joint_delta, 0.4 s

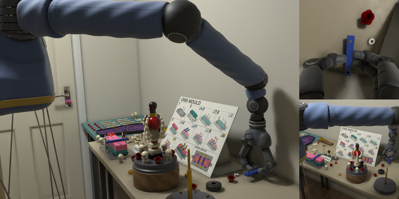R joints 85 46 -116 70 -61 6 18, 853 -516 24, 0 0 -100, -15 99 0, 11, tips 0 -17 158, 15 17 159, -15 16 159. Torso joints 837. Base. Camera 53 -1442 505, 37 92 -15, 92 -38 -5

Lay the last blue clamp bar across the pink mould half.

R566532508558440504518489t500519489i500484492m500483491 T501 B500500500
